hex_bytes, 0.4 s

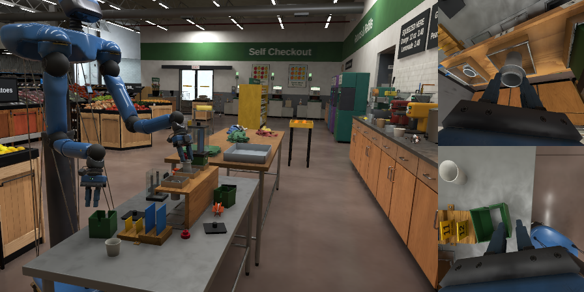R -529 508 1339, -1 95 -31, -100 0 4, 24. L -154 368 1649, 28 90 -34, 74 3 67, 42. Base. Camera 634, 0 18 98, 100 -3 0

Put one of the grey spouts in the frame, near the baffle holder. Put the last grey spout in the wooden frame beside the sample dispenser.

800800800800800800BFB8008088608058977F9A8F800800800
